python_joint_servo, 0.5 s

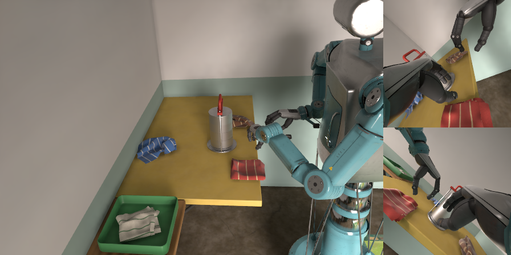R joints 2 70 -74 135 105 68 -68, 308 -232 121, 66 10 -75, 74 11 67, 30, tips 15 24 124, 21 68 125, 4 69 125. L joints 30 7 -57 99 -148 48 172, 389 -139 101, 14 -32 -94, -36 86 -35, 35, tips 15 -22 125, 21 -72 125, 4 -72 125. Torso joints 346. Base. Camera 449 1076 865, 15 -86 -48, -99 -13 -8
right.servo_j([0.030, 1.223, -1.289, 2.356, 1.835, 1.188, -1.190])
right.gripper.move(0.030)
right.move_thumb(0.015, 0.024, 0.124)
right.move_index(0.021, 0.068, 0.125)
right.move_middle(0.004, 0.069, 0.125)
left.servo_j([0.526, 0.127, -0.997, 1.728, -2.580, 0.845, 3.005])
left.gripper.move(0.035)
left.move_thumb(0.015, -0.022, 0.125)
left.move_index(0.021, -0.072, 0.125)
left.move_middle(0.004, -0.072, 0.125)
torso.move(0.346)
base.move(0.000, 0.000, 0.000)

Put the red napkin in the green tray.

right.servo_j([0.029, 1.224, -1.289, 2.356, 1.834, 1.190, -1.191])
right.move_index(0.021, 0.069, 0.125)
left.servo_j([0.008, 0.055, -0.743, 1.924, -2.861, 0.603, 2.832])
left.gripper.move(0.048)
left.move_thumb(0.015, -0.013, 0.125)
left.move_index(0.021, -0.080, 0.125)
left.move_middle(0.004, -0.080, 0.126)
